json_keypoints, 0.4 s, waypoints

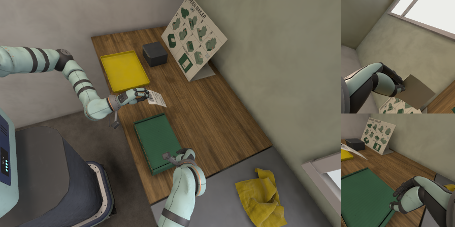R 554 -155 916, -24 42 -87, 96 25 -14, 13, tips 12 27 105, 18 52 105, 3 52 105. L 534 105 958, 90 1 -44, -44 -1 -90, 0, tips 13 -36 104, 18 -44 105, 4 -45 104. Base. Camera 365 -293 1557, 32 41 -85, 90 -42 14
{"right": {"points": [582.8, -206.2, 1020.6, 538.4, -159.5, 918.1, 569.8, -151.3, 913.5], "thumb": [12.3, 26.8, 104.8], "index": [17.7, 52.1, 105.4], "middle": [3.3, 52.2, 104.9]}, "left": {"points": [426.2, 103.8, 1010.6, 529.7, 105.2, 949.1, 538.4, 105.3, 967.0], "thumb": [13.1, -35.5, 103.7], "index": [17.9, -44.1, 105.0], "middle": [3.9, -45.3, 104.3]}, "base": [0.0, 0.0, 0.000]}

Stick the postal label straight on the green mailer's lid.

{"right": {"points": [582.6, -206.7, 1020.5, 538.3, -159.9, 918.0, 569.4, -151.8, 913.4], "thumb": [12.2, 26.8, 104.8], "index": [17.7, 52.0, 105.4], "middle": [3.7, 51.8, 104.8]}, "left": {"points": [400.1, 10.5, 998.7, 506.4, 10.4, 942.2, 514.3, 10.3, 960.5], "thumb": [13.8, -42.5, 101.3], "index": [17.3, -38.4, 102.7], "middle": [3.6, -43.7, 103.4]}, "base": [0.1, 0.0, 0.000]}
